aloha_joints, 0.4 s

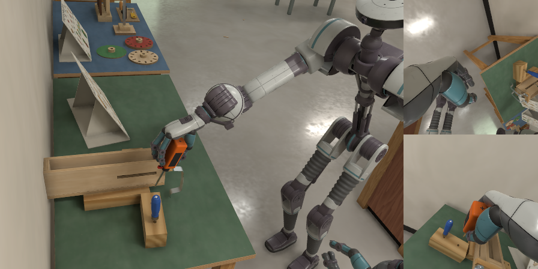R joints 76 12 -36 87 7 -85 50, 933 -45 1089, 29 7 -96, 93 -26 26, 36, tips 15 30 153, 31 84 155, 6 90 155. L joints 80 72 -61 79 126 -81 78, 683 451 1043, -10 -98 -16, -22 -14 97, 22, tips 22 -37 153, 30 -79 155, 6 -79 154. Torso joints 490. Base. Camera 1438 719 1888, -51 -62 -60, -83 55 13
[1.398, 1.255, -1.069, 1.378, 2.193, -1.420, 1.356, 0.18, 0.022, -0.037, 0.153, 0.030, -0.079, 0.155, 0.006, -0.079, 0.154, 1.332, 0.214, -0.633, 1.512, 0.117, -1.475, 0.872, 0.31, 0.015, 0.030, 0.153, 0.031, 0.084, 0.155, 0.006, 0.090, 0.155, 0.490, 0.000, 0.000, 0.000]

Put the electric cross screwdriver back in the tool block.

[1.398, 1.257, -1.068, 1.380, 2.195, -1.420, 1.356, 0.18, 0.022, -0.036, 0.153, 0.030, -0.079, 0.155, 0.006, -0.079, 0.154, 1.394, 0.165, -0.555, 1.281, 0.209, -1.513, 0.951, 0.18, 0.018, 0.058, 0.146, 0.030, 0.070, 0.151, 0.006, 0.079, 0.153, 0.490, 0.000, 0.000, 0.000]
